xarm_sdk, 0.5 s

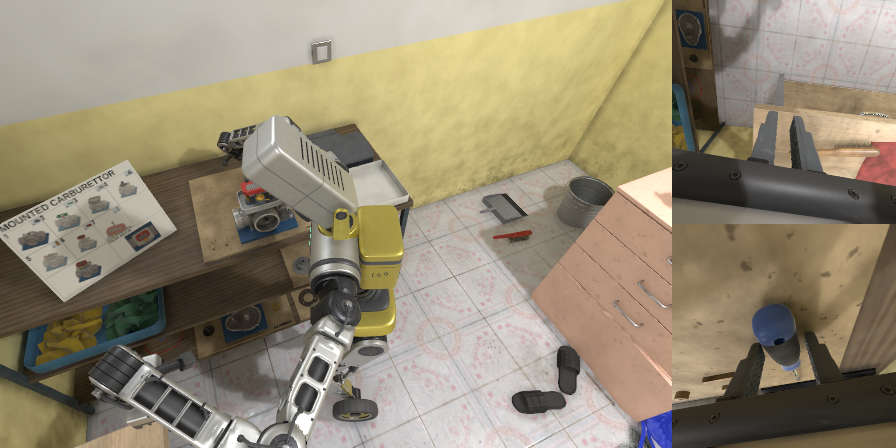R 361 -601 30, -49 -17 -86, 34 -94 -1, 46. L 397 388 271, 0 0 -100, -25 97 0, 16. Base. Camera 45 584 1057, 0 -65 -76, -100 2 -1
right.set_servo_cartesian([361.0, -600.7, 30.1, -179.0, 31.0, 20.6])
right.set_gripper_position(358)
left.set_servo_cartesian([397.2, 388.2, 271.3, -179.8, 0.1, -165.4])
left.set_gripper_position(121)
base.move(0.0, 0.0, 0.0)

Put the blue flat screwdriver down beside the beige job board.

right.set_servo_cartesian([361.1, -601.3, 99.0, -178.8, 31.1, 20.7])
left.set_servo_cartesian([397.3, 388.2, 271.4, -179.8, 0.2, -165.4])
